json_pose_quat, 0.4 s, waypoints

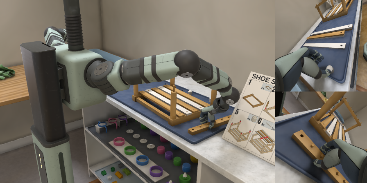R 462 -373 19, -2 0 -100, 12 99 0, 24, tips 12 21 104, 16 57 105, 3 58 105, -11 58 102. L 380 548 65, -16 -22 -96, -81 58 0, 38, tips 13 -14 104, 18 -65 105, 3 -65 105, -10 -65 102. Base. Camera -428 -1072 634, 55 75 -38, 80 -60 -2
{"right": {"position": [0.462, -0.373, 0.019], "rotation": [0.012, -0.061, -0.998, 0.000], "gripper": 0.024, "thumb": [0.012, 0.021, 0.104], "index": [0.016, 0.057, 0.105], "middle": [0.003, 0.058, 0.105], "ring": [-0.011, 0.058, 0.102]}, "left": {"position": [0.380, 0.548, 0.065], "rotation": [0.121, 0.451, -0.882, 0.062], "gripper": 0.038, "thumb": [0.013, -0.014, 0.104], "index": [0.018, -0.065, 0.105], "middle": [0.003, -0.065, 0.105], "ring": [-0.010, -0.065, 0.102]}, "base": [0.000, 0.000, 0.000]}

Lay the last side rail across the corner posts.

{"right": {"position": [0.462, -0.373, 0.036], "rotation": [0.011, -0.061, -0.998, 0.000], "gripper": 0.009, "thumb": [0.016, 0.051, 0.092], "index": [0.016, 0.037, 0.098], "middle": [0.003, 0.050, 0.103], "ring": [-0.010, 0.053, 0.101]}}
